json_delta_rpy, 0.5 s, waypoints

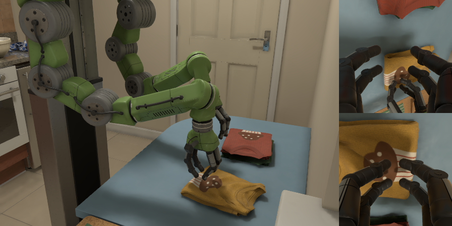R 498 -19 59, 3 6 -100, -100 0 -3, 11, tips 18 -14 146, 18 13 146, -18 13 147, -18 -13 147. L 461 138 113, 36 -14 -92, 93 0 37, 44, tips 18 30 147, 18 -30 147, -18 -30 147, -18 30 147. Base. Camera 861 -765 574, -51 78 -36, 84 55 0

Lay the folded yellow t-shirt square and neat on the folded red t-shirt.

{"right": {"position": {"x": -20.0, "y": -29.7, "z": 11.2}, "rotation": {"roll": 2.3, "pitch": -10.4, "yaw": -0.2}, "grip": 0.27, "thumb": {"thumb_x": 0.0, "thumb_y": -11.0, "thumb_z": 0.0}, "index": {"index_x": 0.0, "index_y": 12.0, "index_z": 0.0}, "middle": {"middle_x": 0.0, "middle_y": 12.0, "middle_z": 0.0}, "ring": {"ring_x": 0.0, "ring_y": -12.0, "ring_z": 0.0}}, "left": {"position": {"x": 2.5, "y": -43.7, "z": -25.8}, "rotation": {"roll": -0.1, "pitch": -0.3, "yaw": 0.0}, "grip": 0.19, "thumb": {"thumb_x": 0.0, "thumb_y": -5.7, "thumb_z": -0.2}, "index": {"index_x": 0.0, "index_y": 5.6, "index_z": -0.1}, "middle": {"middle_x": 0.0, "middle_y": 5.6, "middle_z": -0.1}, "ring": {"ring_x": 0.0, "ring_y": -5.6, "ring_z": -0.1}}, "base": {"forward": 0.4, "left": 0.0, "turn_left": 0.0}}
